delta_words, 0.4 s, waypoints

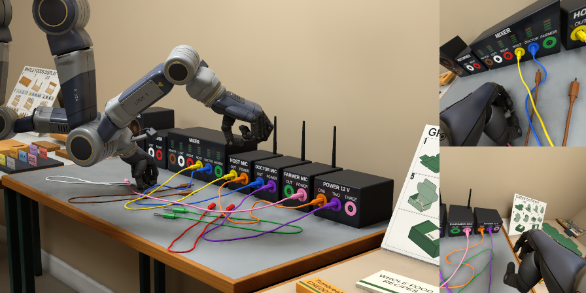R 66 293 1449, 16 97 19, 99 -14 -7, 12, tips 17 28 106, 17 66 107, 7 43 74, -10 40 66, -22 39 59. L -203 505 1870, 15 99 -6, -36 0 -93, 11, tips 17 -28 107, 18 -66 108, 6 -43 74, -10 -40 66, -21 -39 60. Base. Camera 504, 0 20 98, 100 0 0

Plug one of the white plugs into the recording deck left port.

R right 0 open 1t499500500i500500501m500500500r500500500l500500500 L left 24 away 8 open 1t500500500i500500500m500500501r500500500l501500500
